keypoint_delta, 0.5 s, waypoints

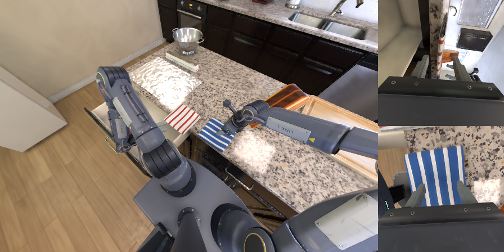R 174 564 317, -26 94 22, 66 0 75, 68. L -138 610 357, 86 8 50, 6 -100 7, 53. Camera 1537, 0 86 51, 100 0 0

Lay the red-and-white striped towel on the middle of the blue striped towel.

R500500500 L544500525
